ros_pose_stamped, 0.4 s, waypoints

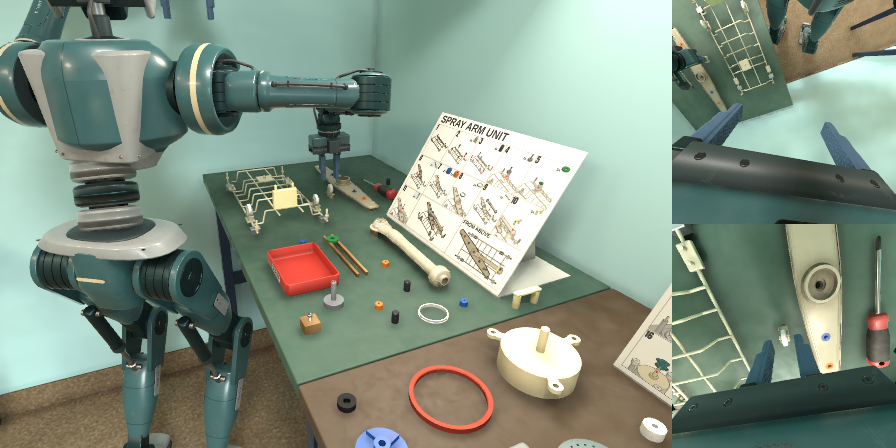R 373 -396 66, 1 -1 -100, 51 -86 1, 29. L 351 -27 493, 0 2 -100, -1 100 2, 110. Base. Camera -817 -623 466, 89 16 -42, 17 -98 0
right_pose: {position: {x: 0.3731, y: -0.3964, z: 0.0660}, orientation: {x: 0.964, y: 0.265, z: 0.005, w: 0.005}}
right_gripper: {position: 0.0287}
left_pose: {position: {x: 0.3510, y: -0.0266, z: 0.4929}, orientation: {x: 0.007, y: -1.000, z: -0.008, w: 0.002}}
left_gripper: {position: 0.1100}
base: {forward: 0.0000, left: 0.0000, turn_left: 0.000}

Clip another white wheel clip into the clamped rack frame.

right_pose: {position: {x: 0.3683, y: -0.3983, z: 0.0263}, orientation: {x: 0.965, y: 0.261, z: 0.001, w: 0.000}}
